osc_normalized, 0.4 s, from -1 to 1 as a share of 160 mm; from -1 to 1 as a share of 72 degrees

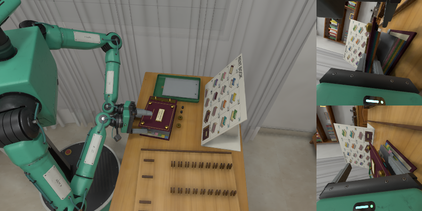R 503 -118 115, 95 -10 -28, -29 -13 -95, 110. L 519 -31 62, 89 -45 0, -7 -14 -99, 19. Base. Camera 436 -737 1014, 12 61 -78, 97 -23 -3

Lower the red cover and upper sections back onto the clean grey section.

[0.080, 0.006, 0.029, 0.000, 0.000, 0.000, -0.99, 0.006, 0.002, -0.005, -0.004, 0.004, -0.001, 0.46, 0.000, 0.000, 0.000]
